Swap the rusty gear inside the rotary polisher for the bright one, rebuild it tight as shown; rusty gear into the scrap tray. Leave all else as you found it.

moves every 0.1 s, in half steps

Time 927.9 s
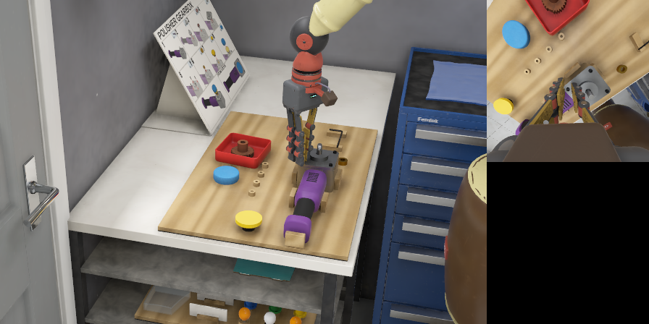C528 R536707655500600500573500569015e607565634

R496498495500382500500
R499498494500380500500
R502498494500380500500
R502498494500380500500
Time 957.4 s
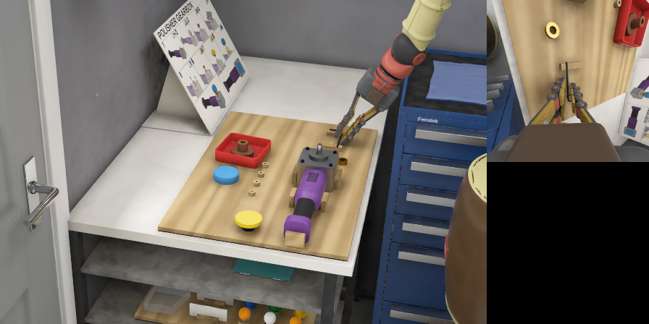C528 R565722712451587511416450519005e627570664

hold
hold
hold
hold
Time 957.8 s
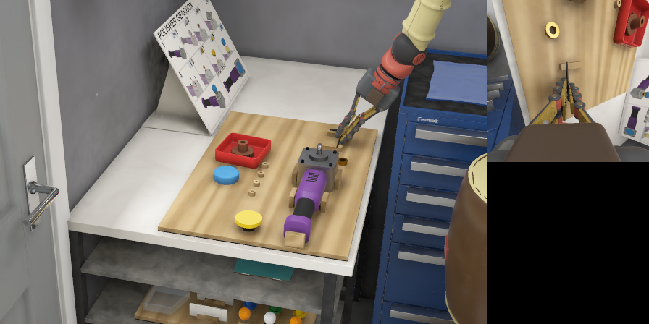C528 R565722712451587511416450519003e627570664

hold
hold
R502494497
R502490497502496501500
R499480494506488502500
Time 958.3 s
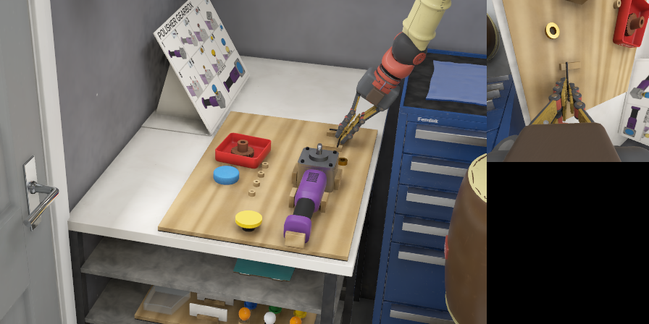C528 R565721711451586511416450518003e628570663

R496470491511478502500
R495462485518462502500
R494460480524446503500
R490464475529432507500
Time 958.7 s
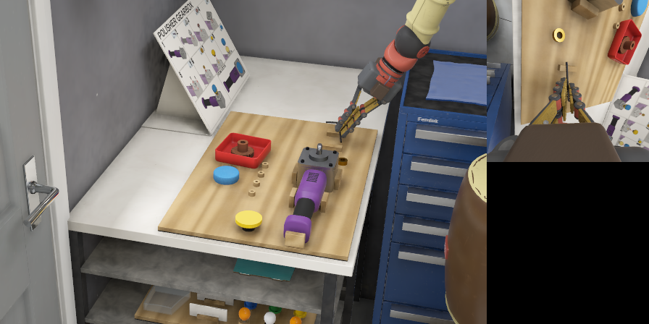C528 R564715709447585508415448491003e631567659

R488468474535424508500
R488470471539420510500
R489472469537418512500
R489476469538418515500
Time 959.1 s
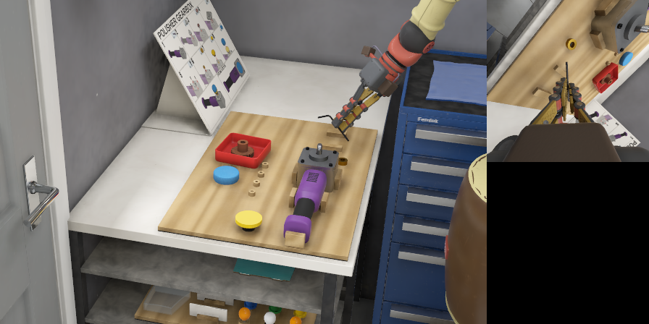C528 R562709703440580499439453436003e635567656

R488478471540420516500
R489478469539422517500
R489478469540422519500
R489480469541424521500
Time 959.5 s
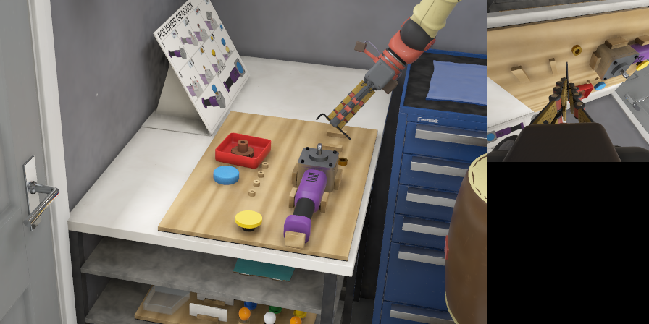C528 R559705698435575486489472405003e636570655

R489482469540424523500
R489480469538426526500
R489480469539426527500
R490482470540426530500
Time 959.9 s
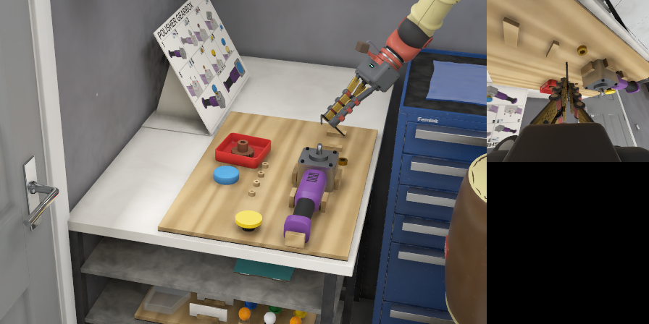C528 R557702692434570472541503409003e636573655

R490484470539428532500
R490486470538430534500
R488486471537430535500
R490486470536430537500
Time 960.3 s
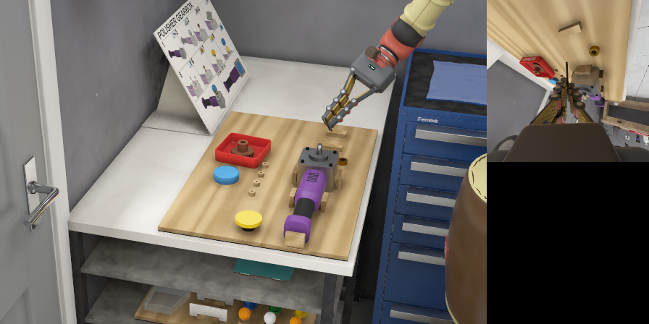C528 R554700686436564458574538445003e635577657

R490486470534432540500
R492486471533434542500
R492488471531434544500
R492490471531434544500
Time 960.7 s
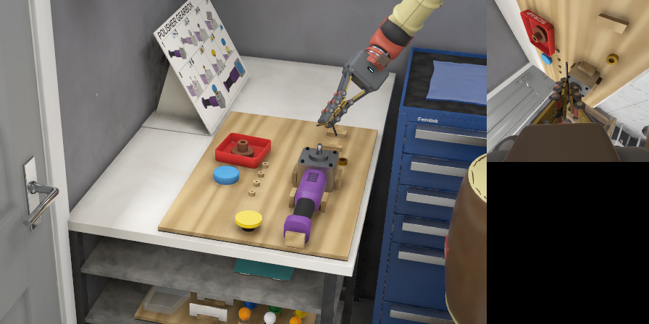C528 R552697681442558443574567494003e632581660

R490492470529434544500
R491496473524440544500
R493500474520444543500
R495504478514454537500
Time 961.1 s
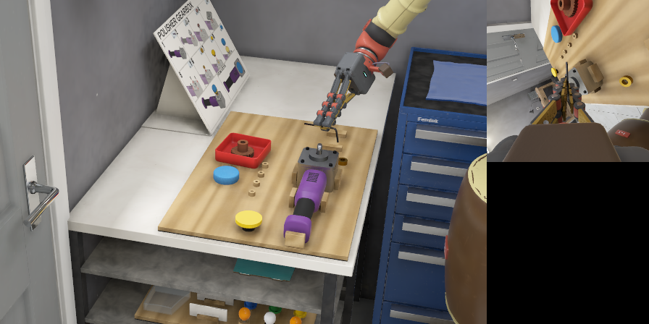C528 R550697675453553430544583534003e627587664

R496506483508466529500
R499508490505480518500
R500506493504490509500
R500502496502496504500
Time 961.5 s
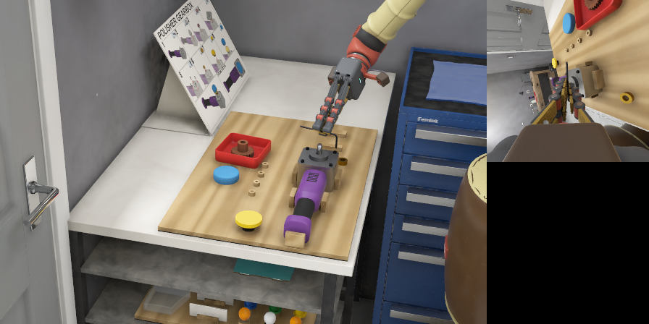C528 R550699674458550424525586544003e623591666

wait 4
R502496497
hold
hold
hold
R503498499499500502500
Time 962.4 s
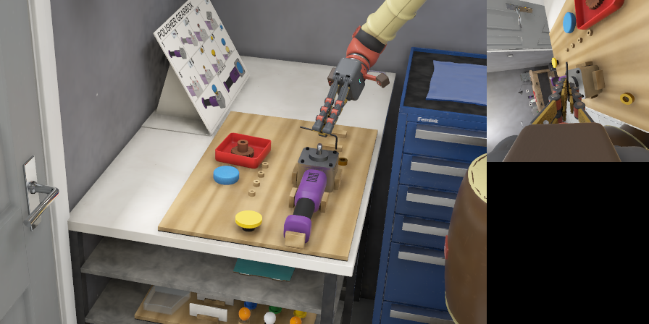C528 R550699673458550424524586544003e623591666

R503498499496500502500
R501498498
R499498497499500502500
R499500497
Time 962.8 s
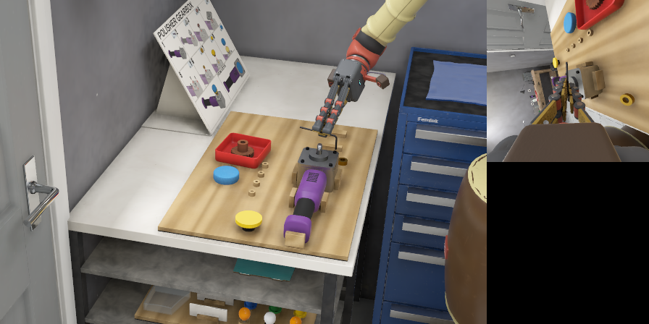C528 R549700674458548423523588542003e623592667

R500502496
R502502497
R501502498
hold
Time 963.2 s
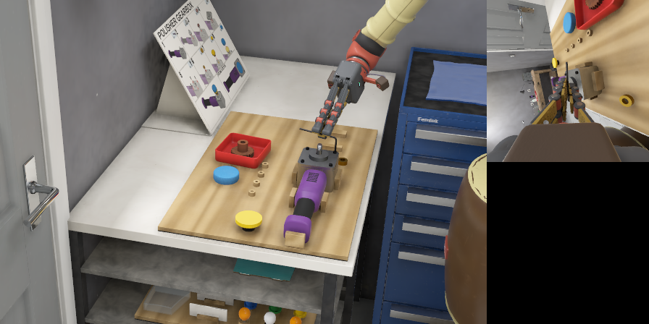C528 R549701673457548424523588542003e622593668

R501500498
R502500497
hold
hold
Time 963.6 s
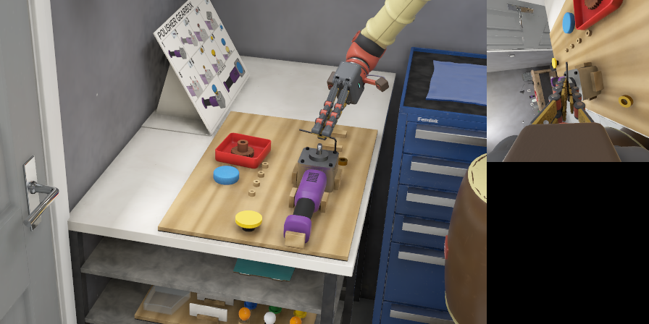C528 R549701673457548424523588543003e622593668

hold
R509498501500520500500
R513496506500540500500
R519496507500552500500
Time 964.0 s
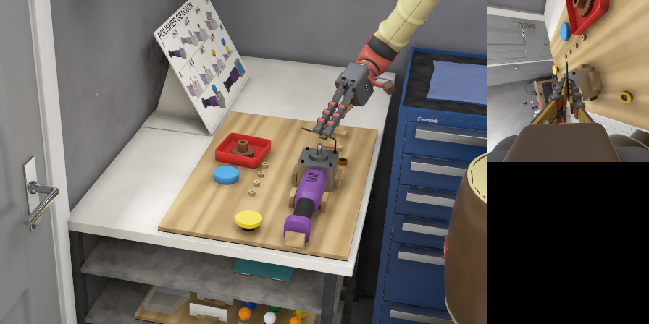C528 R551702674444548432530588537003e627591665

R518496505501552498500
R518496505499550497500
R519496503499550497500
R521496501498552496500
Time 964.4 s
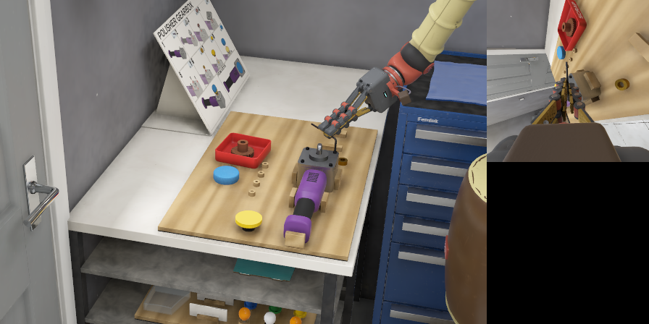C528 R554701676423548458541588525003e637584655

R521496501498548496500
R517498499497530498500
hold
R506498499
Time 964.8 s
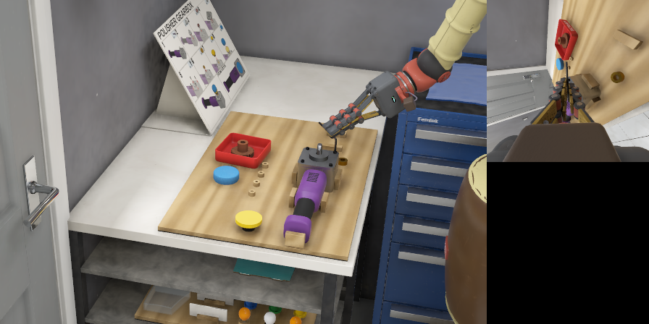C528 R555701676417548472545588518003e642581646

hold
hold
R499496497497484498500
R495494497497468498500
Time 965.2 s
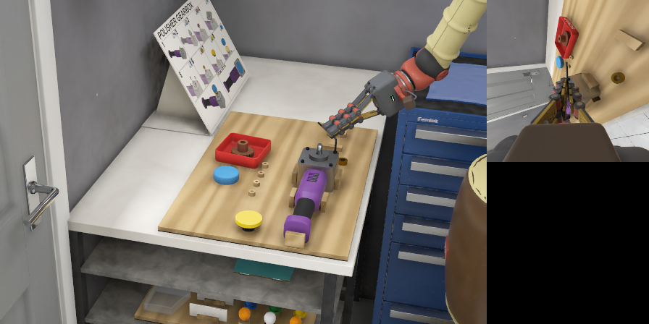C528 R555701676419549467544587520003e642582647

R493488496497470498500
R493480493500482500500
R486464484502480501500
R473452476502464501500
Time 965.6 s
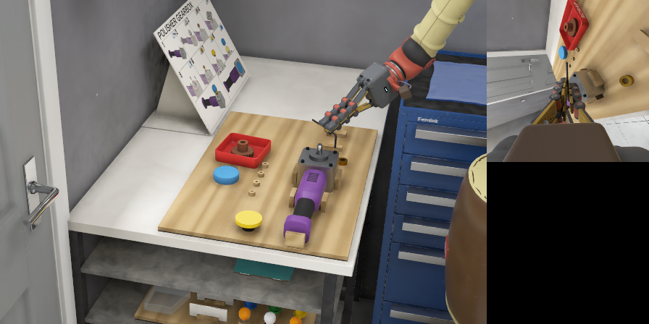C528 R553697674427549453540587527003e638582652

R452452464500442500500
R437460458497424501500
R430478453497416501500
R433492453499416502500
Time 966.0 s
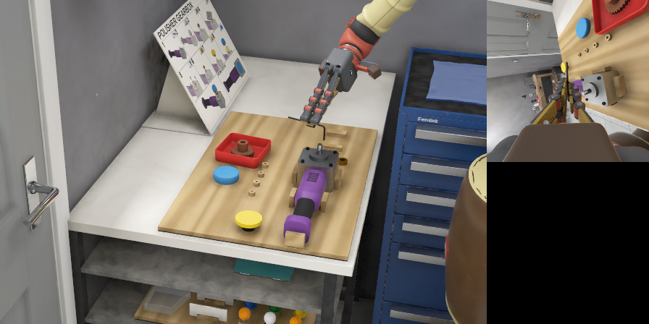C528 R540691666460549423523587544003e623586660

R437506450499420502500
R443520452499426502500
R453530458499438502500
R469532471499456502500
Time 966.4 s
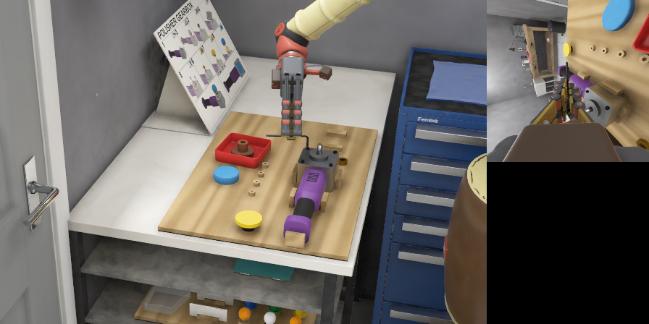C528 R529696658502549413499587549003e599601666

R485524483499476502500
R496514491499490502500
R500504496
R502500497502500501500
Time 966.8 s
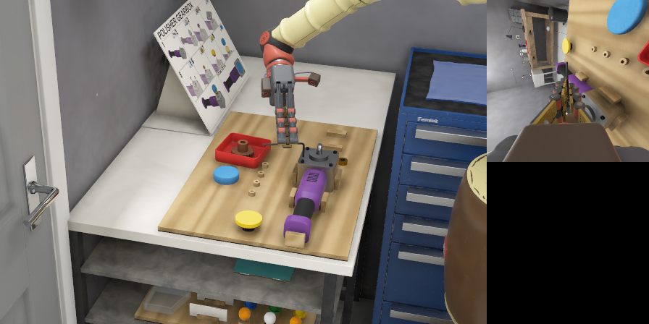C528 R527699656508548413495588548003e592606666

R501498498
hold
hold
hold
hold
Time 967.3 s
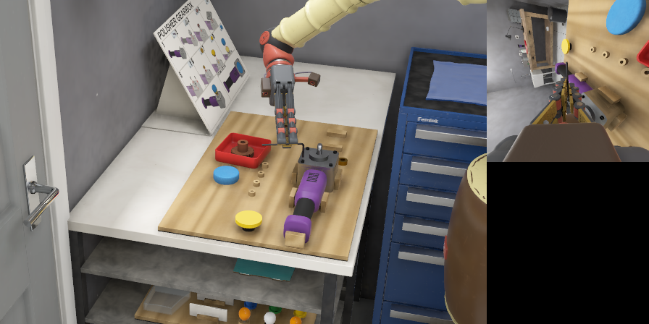C528 R527699657508549413495587548003e592606666

hold
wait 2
R502498497502502501500
hold
R501500498502502501500
